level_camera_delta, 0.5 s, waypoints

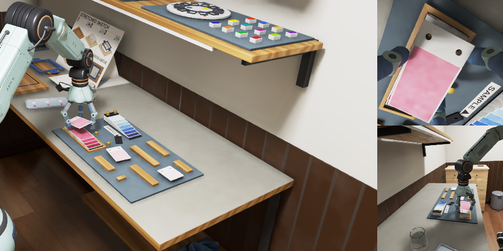R -332 776 1520, 0 100 0, 77 0 64, 69, tips 0 -46 147, 37 19 146, -35 18 146. Base. Camera 833, 5 44 90, 99 -10 0

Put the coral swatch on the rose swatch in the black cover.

R502508500496499506501t500508500i503504501m496505500 B500500500
